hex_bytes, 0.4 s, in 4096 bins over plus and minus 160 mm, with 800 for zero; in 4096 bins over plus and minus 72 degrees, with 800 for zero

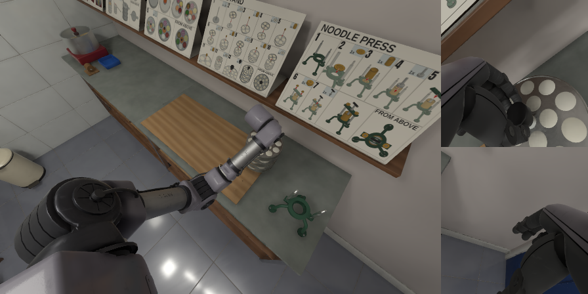R 478 567 -134, 7 99 -10, 89 -1 46, 96, tips 15 -12 123, 26 105 124, 5 106 125, -16 106 122, -40 102 103. L 207 610 453, 0 100 0, -67 0 -74, 28, tips 15 -25 124, 22 -69 125, 5 -68 125, -12 -41 57, -27 -38 53. Base. Head 56 57. Camera 850, 0 84 55, 100 0 0

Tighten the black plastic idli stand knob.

8008008008008008000008008008008008008008008008008008008008008008007FB8078007FA7F6D52DC87FD8188018007F47FF8008008007FE7F37F47FF7FC7F3800800800800800
